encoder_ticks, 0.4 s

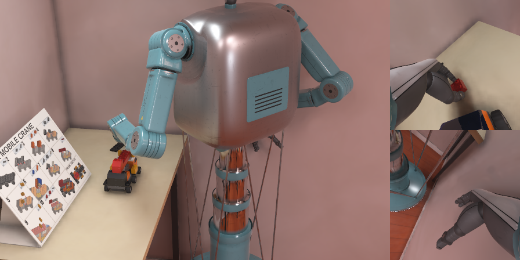R joints -50 14 -4 122 -2 -52 -10, 93 -275 -12, -28 -30 -91, 87 33 -38, 96, tips 15 -12 123, 21 106 124, 4 106 125. L joints -18 26 -4 107 -139 50 149, 316 255 17, 0 -1 -100, -82 57 -1, 14, tips 15 -27 124, 15 -69 125, 6 -43 73. Torso joints 436. Base. Camera -1194 1030 982, 72 -52 -45, -59 -81 -1
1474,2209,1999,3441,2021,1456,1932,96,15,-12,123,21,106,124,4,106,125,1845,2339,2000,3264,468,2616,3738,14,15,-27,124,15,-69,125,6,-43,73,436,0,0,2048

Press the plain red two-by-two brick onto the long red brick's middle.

1475,2209,1999,3441,2021,1456,1932,96,15,-12,123,21,106,124,4,106,125,1831,2366,2021,3334,484,2672,3756,0,16,-45,119,17,-51,120,6,-43,69,436,0,0,2048
